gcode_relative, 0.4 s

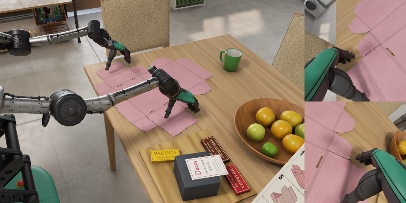R 755 -193 783, -4 -1 -100, 100 8 -4, 96, tips 15 -12 123, 21 106 124, 4 106 125, -13 107 122, -28 104 102. L 647 196 792, -4 -1 -100, -98 -20 4, 96, tips 15 12 123, 21 -106 124, 4 -106 125, -13 -107 122, -28 -104 102. Base. Camera 255 -929 1591, 35 67 -65, 90 -43 3

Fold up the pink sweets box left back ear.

T1 G91 G1 X-0.7 Y-0.7 Z-11.9
T2 G91 G1 X1.1 Y1.1 Z-19.5
